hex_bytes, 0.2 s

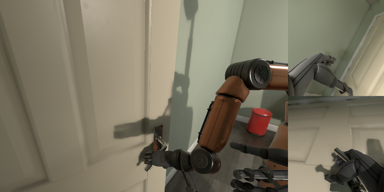R 44 465 450, -19 75 64, -97 -25 0, 44, tips 13 12 105, 17 70 105, 3 67 105, -10 68 102. L 155 187 189, -89 10 45, 46 17 87, 81, tips 13 10 103, 18 -89 104, 3 -89 105, -11 -90 102. Camera 1404, 0 38 93, 100 -1 0

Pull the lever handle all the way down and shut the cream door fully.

7FF7FB80480D7FF7FAA4B80080080080A7F07FD800800800800800800800801800800800800000800800800800800800800800800800800800
